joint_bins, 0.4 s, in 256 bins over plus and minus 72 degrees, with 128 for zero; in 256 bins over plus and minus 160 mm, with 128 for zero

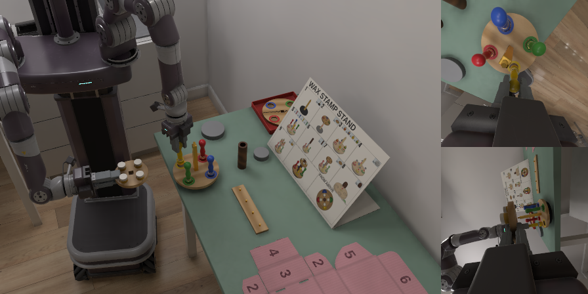R joints -17 86 9 66 -81 -87 109, 449 164 168, -13 99 0, -1 0 -100, 11. L joints 36 27 40 108 2 4 1, 298 359 127, 0 0 -100, 63 -78 0, 23. Torso joints 877. Base. Camera 1444 370 1279, -70 8 -71, 11 99 0

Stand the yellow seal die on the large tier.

128 128 128 128 128 128 128 0 128 129 128 127 128 128 128 0 128 128 128 128
